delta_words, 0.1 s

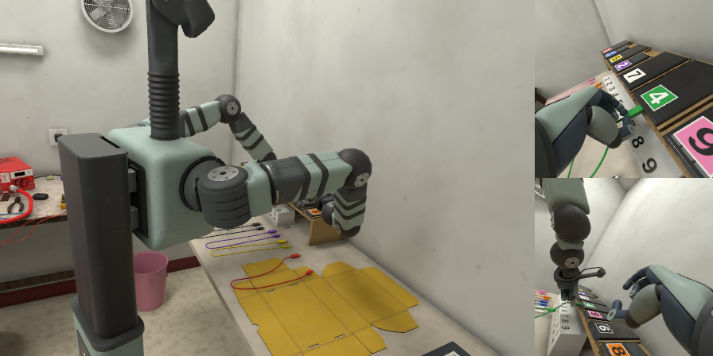R 165 429 1115, -38 50 78, 19 -78 59, 13, tips 14 21 91, 14 58 91, 5 36 62, -8 34 56. L 66 542 1328, 43 87 23, 46 0 -89, 0, tips 14 -32 90, 16 -47 91, 5 -36 63, -8 -34 56. Base. Camera 647, 3 33 94, 100 -8 0

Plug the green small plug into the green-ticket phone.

R right 3 down 2 away 1 tipaway 0t500500500i500500500m500500500r500500500 L right 11 up 1 away 4 cw 1 tipright 1 open 1t504501500i499497502m500500500r500500500 B500500500
